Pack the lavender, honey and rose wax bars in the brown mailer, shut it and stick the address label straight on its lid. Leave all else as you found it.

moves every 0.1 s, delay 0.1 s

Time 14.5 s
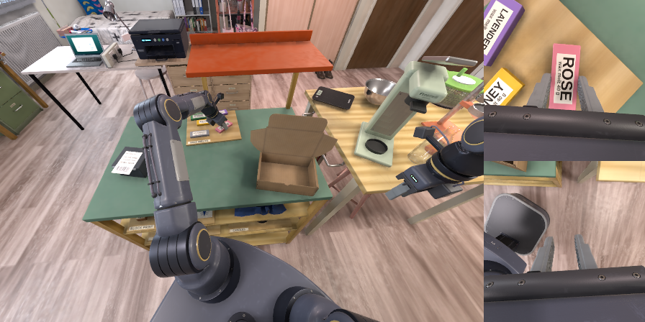C551 R605606303499600508598500522030e585534223 L476657430529590532574500433039e447571341

L500480499
L500485499
hold
hold
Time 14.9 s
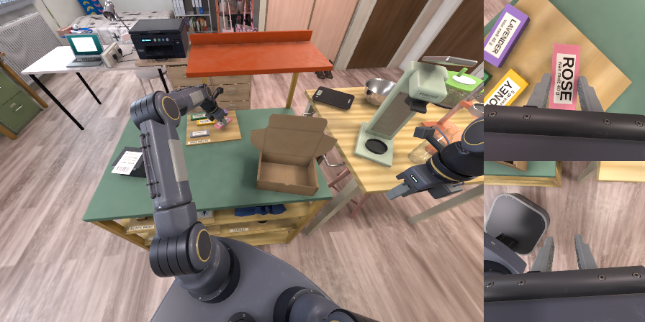C551 R605606303499600508598500522030e585534223 L476649431529590532574500433039e447568339

hold
hold
L501498490501499500500
L503497478501497500500
L506499464501495500500
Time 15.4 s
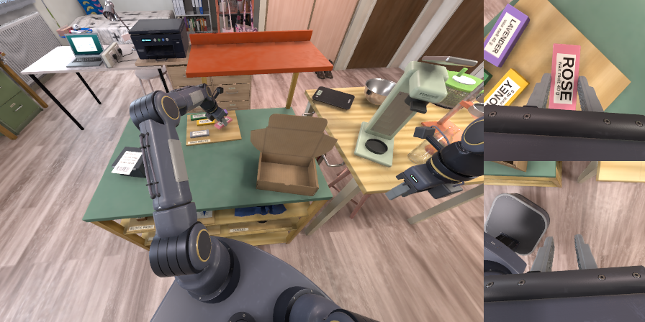C551 R605606303499600508598500522030e585534223 L477650428529590533575500434039e447564336

L508502453501494500500
L509502446501493500500
L509498444500492500500
L509493445498492501500
